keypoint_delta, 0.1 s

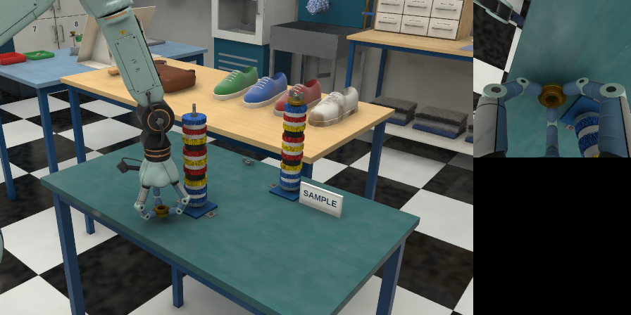R -171 595 988, 1 100 0, 66 -1 75, 37, tips 0 -26 133, 23 13 132, -23 14 132. Base. Camera 612, 1 41 91, 100 -2 0

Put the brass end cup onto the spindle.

R500499499512501511492501490t500505498i492496496m508496496 B500500500
